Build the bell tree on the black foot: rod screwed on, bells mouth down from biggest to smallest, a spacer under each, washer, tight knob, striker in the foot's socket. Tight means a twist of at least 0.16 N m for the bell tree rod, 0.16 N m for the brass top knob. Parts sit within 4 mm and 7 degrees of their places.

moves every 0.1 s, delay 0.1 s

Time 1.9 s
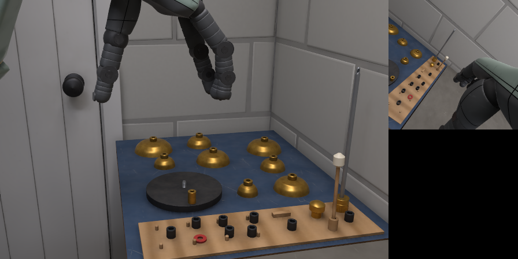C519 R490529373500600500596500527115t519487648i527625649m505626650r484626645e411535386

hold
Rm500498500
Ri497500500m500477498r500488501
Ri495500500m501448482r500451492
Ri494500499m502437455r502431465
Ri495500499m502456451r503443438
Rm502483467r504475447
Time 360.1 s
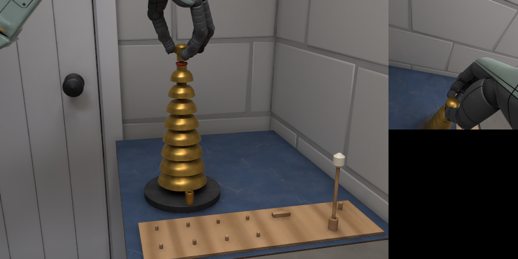C519 R494524441505595531599500484018t515539648i527575650m505576650r484569646e396526412

R500501499500517500500t509524492m501490496
R499501499500516500500
R499501499500516500500t513525492i499484494
R500501498499517500500
R499500498499517500500
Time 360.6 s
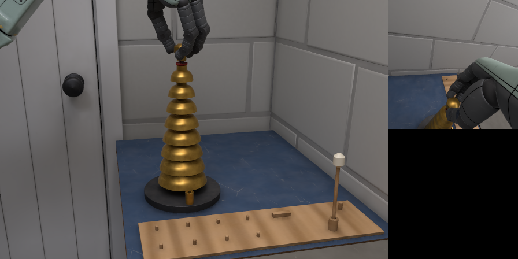C519 R494524441514595528589500454017t513539647i528573650m505577650r484569646e394527415

R499500499500517500500
R499500498500516500500t514525492m500488495
R498500498500510500500
R498500498500504501500t505522492i499487495m501487495
Rt498519493
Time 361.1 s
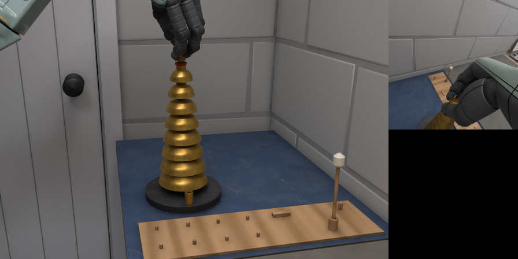C519 R495524441520595524577500437007t530545647i527568648m505575649r484569646e396526418

Rt494515494m501489496
Rt495512496i499493498m500491497
Rt498504498i500498499m500497499
Rt501500500i500501500m500501500
Rr500501500
Rt499499500i500501500m500501500r500502500
Rr500502500
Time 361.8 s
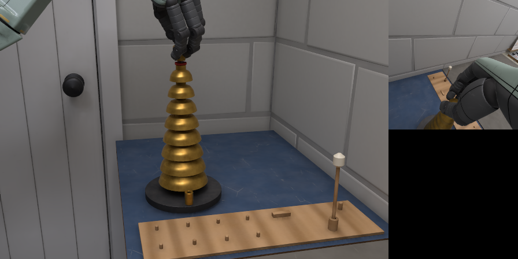C519 R495524441520595524577500436011t531544647i527571649m505578649r484570645e396526418

Rt498497500i500502500m500502500r500504500
Rt498496500i499502499m501503499
R498500499500500500500t498496500
Rm500501500r500501500
R498499500i500497499m500499501
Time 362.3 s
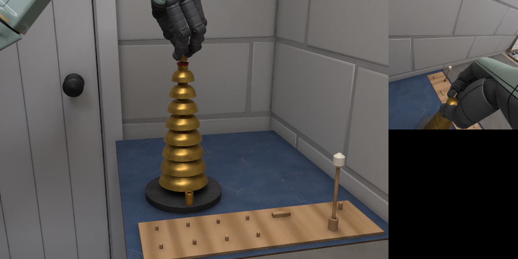C519 R495524440520595524577500436021t529539647i527576649m505581649r484574646e396526418

R498496500t501501500i500496499m500498501
R499491500i500495498m500497500
R499486500
R499485500t500501500i500497499
R500490500t495497501i500504502m500501500r500504500
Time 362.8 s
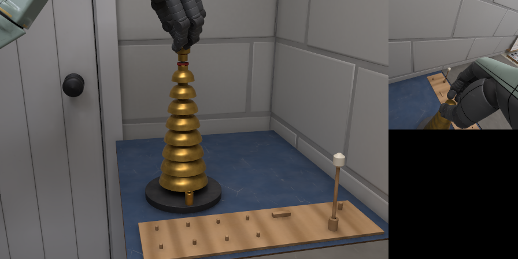C519 R494519440520595524577500436016t530540647i527572647m505578649r484574646e399525419

Rt493495501i500506502r500506500
Rt493494501i500506501
Rt495496501i500504501
Rm500501500
Rt498494501i499508502m500497498r500499499
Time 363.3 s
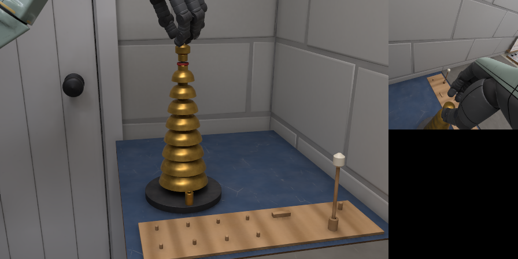C519 R494518440520595524577500436027t521533649i527579650m505579649r484580646e400525419

Rt498481503i497522503m501482484r501486491
Rt499470502i495531501m502476464r502473472
Rt500463498i494535497m502479454r502471450
Rt500473496i495523496m502493462r502487452
Rm501499480
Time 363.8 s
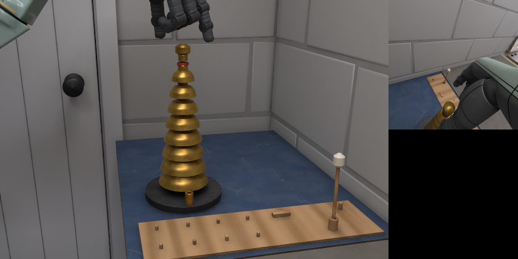C519 R494518440520595524577500436076t519492649i520622649m508552598r486548594e400525419

Rm500501492r500499490
Rm500500497r501499494
Rt500501500i500494501
R501500500t500505501i500491501
R503500499500499500500t500508501i500489501
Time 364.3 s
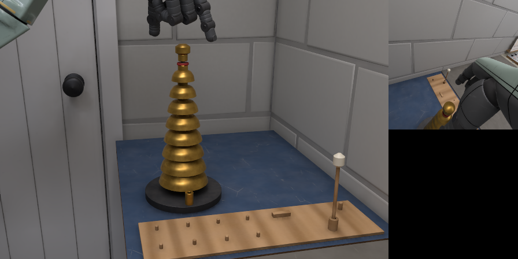C519 R495518440520595524577500436074t519491648i519616650m508553590r487548580e400525419

R505501497t500509500i500490500
R506501497499499501500t500510500i500490500
R507500496499498501500t500510500i500490500
R509500495499498501500t500510500i500490494
R510500495499498501500t500509498i500490488
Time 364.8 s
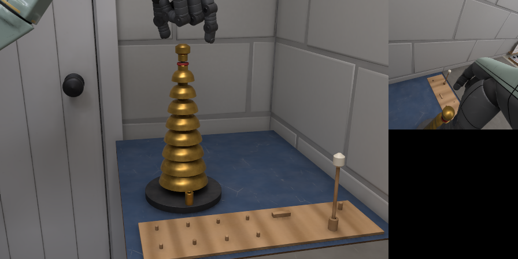C519 R498519438517596523579500439052t519506649i520600648m508553590r487548580e403524419

R511501495499498500500t500510492i502491484
R512501494499498500500t502511484i503492487
R513501493499497501500t502510483i502491493
R515502492498497501500t501508489i501491498
R516503492498497501500t501508495i501495500
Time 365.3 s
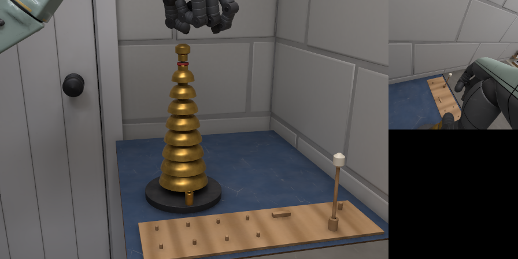C519 R506520434514597521582500443025t522524630i523583631m508553590r487548580e408522418

R517504492498497501500t501510499i501496500
R517505491498496501500t500500501i501497499m500500499r500500499
R516506491498496500500t500494500i500499500m499500500
R516506491498497500500t500497499m499500500
R516507491498497501500t500503499m500500501
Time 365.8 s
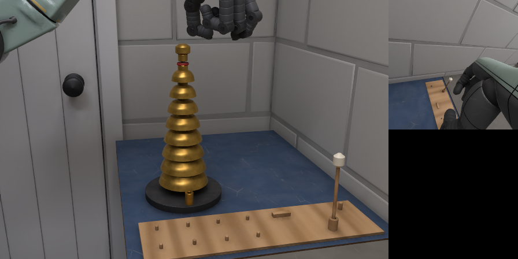C519 R514522430511598519586500449023t522525629i523580630m507553589r487548579e413520416

R516508491499496501500m501500500
R516509492499496500500t500505500
R515509491498497500500t500503499i500496499
R515509492498497500500t501508498i501491497m500500496r500501497
R515509492498497500500t500501500i500501500m499500500r500500501
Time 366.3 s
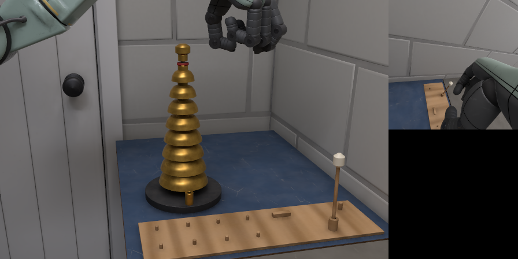C519 R523528425508598516589500455012t522533628i524576629m508553588r487549578e418518414

R515510492498497501500i499504501m500500501
R515510492498496501500
R515510491498496500500m500500501
R515509491498497500500
R514510492498497500500
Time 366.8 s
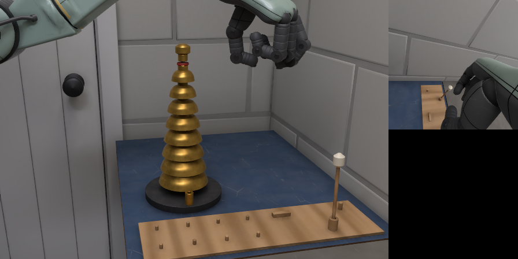C519 R532533420505599513592501461015t522532628i523580630m508552590r487548580e423515412

R514510492498497500500
R515510492498497500500
R515510492498497500500
R514511492498496500500
R514510492498496500500
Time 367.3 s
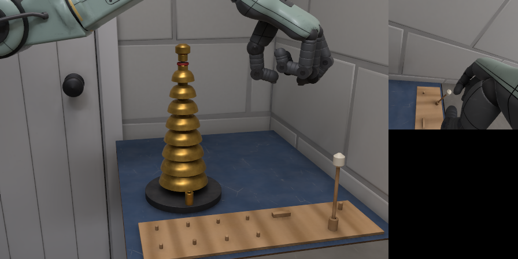C519 R540539415502600509595501468015t522532628i523580630m508552590r487548580e428512411

R514510492498497500500
R515510492498497500500
R514512492498497500500
R514512492498497500500
R514511492498497500500
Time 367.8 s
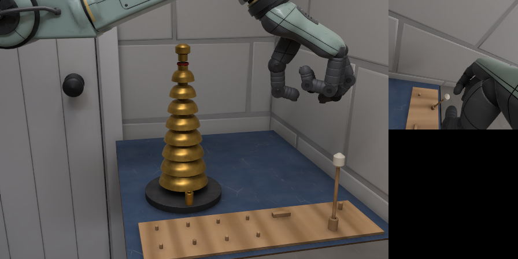C519 R548546411501600506597501474015t522532628i523580630m508552590r487548580e433508409

R514511493498497500500
R513512494498497499500
R512513494498497499500
R511512494499497500500
R509511495499498500500
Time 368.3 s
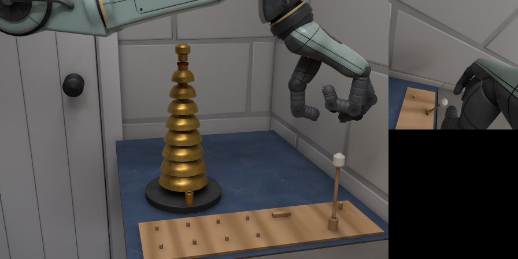C519 R555553407500600503598501480015t522532628i523580630m508552590r487548580e439503407

R508511496499498499500
R507512497499498499500
R506510497499499500500
R505509498499499500500
R503509499
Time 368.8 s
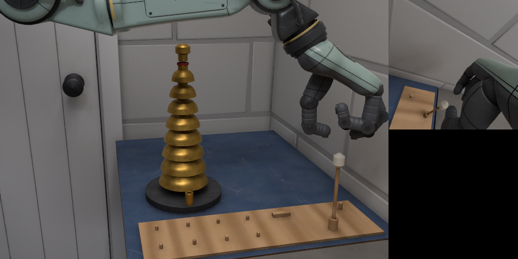C519 R559559405499600501599501483015t522532628i523580630m508552590r487548580e443499406

R502508499
R502505499
R501504500
hold
hold
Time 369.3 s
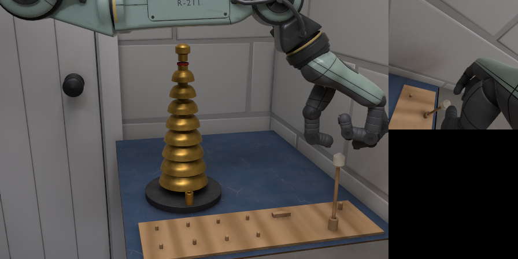C519 R560562405500600500599500483015t522532628i523580630m508552590r487548580e444499406

hold
R500506501
R500511501
R500514501
R500514500
R500513500
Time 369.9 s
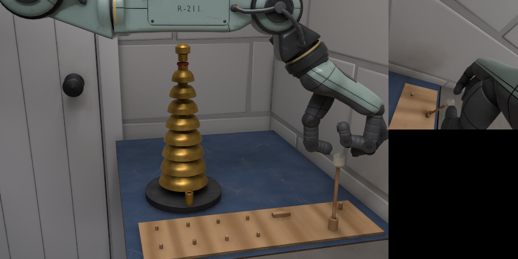C519 R560567405499600500599501483015t522532628i523580630m508552590r487548580e444498406

R500509500
R499505500
hold
hold
hold
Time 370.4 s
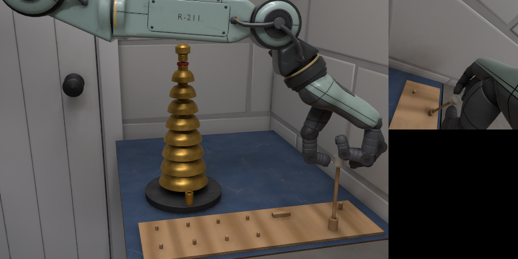C519 R560570405500600500599500483015t522532628i523580630m508552590r487548580e445497406

R500500500t500503500i500497500
Rt500505500i501495500
hold
Ri501495500
Ri500495500
Rt500501500i500495500
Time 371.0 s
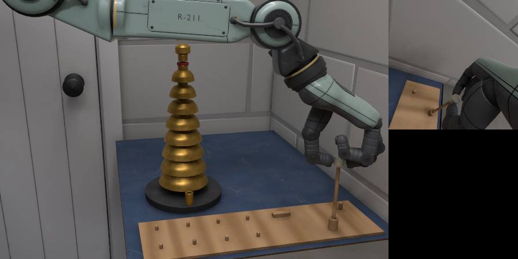C519 R560570405500600500599500483007t522537629i524574630m508552590r487548580e445497406

Rt500503500i500495500
Rt500501499i500498499m500500499r500500499
Rt501504497i501496497m500500496r500500496
Rt501507496i501493495
R500498500i501494497m500500496r500500496
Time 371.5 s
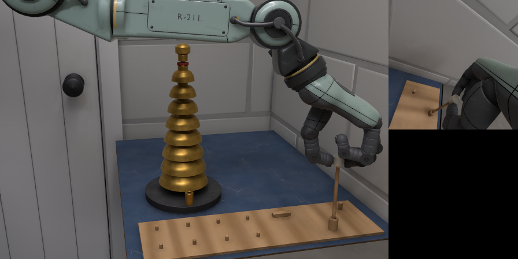C519 R560570405500600500599500483005t522538628i524571630m508553587r487548577e445497406

R500494500t501508497i502492497m500500496r500500497
R500486500m500500496r500500497
R499476500i501492497m500500496r500500497
R495472501499499500500t501508497m500500496r500501497
R489474503499497500500m500500496r500501497
